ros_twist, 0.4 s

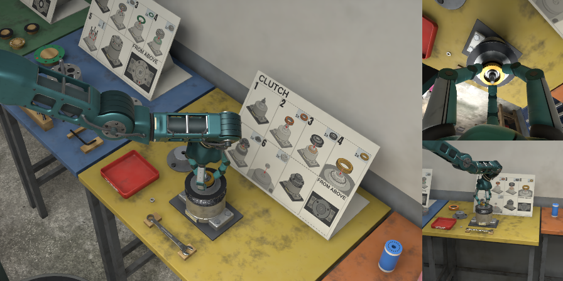R 570 43 965, 0 -1 -100, 64 -77 1, 41, tips 0 -29 152, 24 14 152, -25 14 152. Camera 442 -976 2177, 10 69 -72, 99 -14 0

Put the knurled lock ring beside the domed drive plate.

twist: {linear: {x: 0.001, y: -0.001, z: 0.030}, angular: {x: 0.00, y: 0.00, z: -0.05}}
gripper: {position: 0.026}
thumb: {thumb_x: 0.000, thumb_y: 0.000, thumb_z: 0.000}
index: {index_x: 0.000, index_y: 0.000, index_z: 0.000}
middle: {middle_x: 0.000, middle_y: 0.000, middle_z: 0.000}
